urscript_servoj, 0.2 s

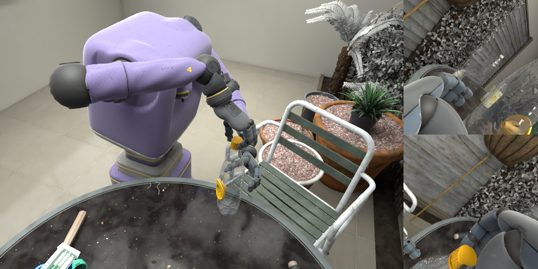R joints -21 122 47 121 83 -71 73, 514 -310 1034, -1 0 -100, 97 -25 -1, 21, tips 17 20 105, 26 57 106, 7 57 106. L joints 59 -8 -71 56 142 -15 -14, 519 -249 831, -36 -93 -7, -93 36 0, 83, tips 16 11 104, 26 -92 106, 7 -92 106. Torso joints 232. Camera 651 -874 1515, -30 72 -63, 92 40 2
servoj([-0.3638, 2.1353, 0.8192, 2.1179, 1.4438, -1.2437, 1.2813]) # right
rq_move(189) # right
set_thumb([0.017, 0.020, 0.105]) # right
set_index([0.026, 0.057, 0.106]) # right
set_middle([0.007, 0.057, 0.106]) # right
servoj([1.0267, -0.1316, -1.2477, 0.9839, 2.4829, -0.2633, -0.2383]) # left
rq_move(0) # left
set_thumb([0.016, 0.011, 0.104]) # left
set_index([0.026, -0.092, 0.106]) # left
set_middle([0.007, -0.092, 0.106]) # left
set_torso([0.232])

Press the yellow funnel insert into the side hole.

servoj([-0.3423, 2.0729, 0.7828, 2.0559, 1.4367, -1.2504, 1.1916]) # right
rq_move(235) # right
set_thumb([0.023, 0.052, 0.093]) # right
set_index([0.026, 0.036, 0.097]) # right
set_middle([0.007, 0.045, 0.101]) # right
servoj([1.0572, -0.0428, -1.2622, 1.0618, 2.4815, -0.2786, -0.1780]) # left
set_thumb([0.017, 0.010, 0.104]) # left
